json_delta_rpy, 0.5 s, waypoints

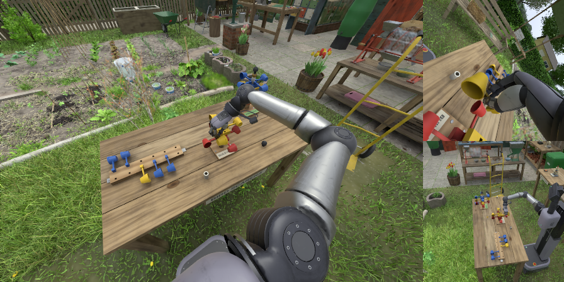R 446 -287 198, 11 6 -99, 11 99 7, 1, tips 13 31 104, 20 45 105, 5 45 105, -9 36 47. Base. Head -33 50. Camera 115 -45 648, 54 -35 -77, -54 -84 0

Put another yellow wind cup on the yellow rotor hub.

{"arm": {"position": {"x": -1.4, "y": -71.7, "z": -7.1}, "rotation": {"roll": 0.8, "pitch": 1.0, "yaw": 0.0}, "grip": 0.00, "thumb": {"thumb_x": 1.9, "thumb_y": 14.3, "thumb_z": -5.1}, "index": {"index_x": -1.7, "index_y": -7.7, "index_z": -3.0}, "middle": {"middle_x": -0.6, "middle_y": -7.4, "middle_z": -4.1}, "ring": {"ring_x": 0.0, "ring_y": 0.0, "ring_z": -0.1}}, "base": {"forward": 0.1, "left": 0.0, "turn_left": 0.0}, "head": {"pan": 0.1, "tilt": 0.0}}
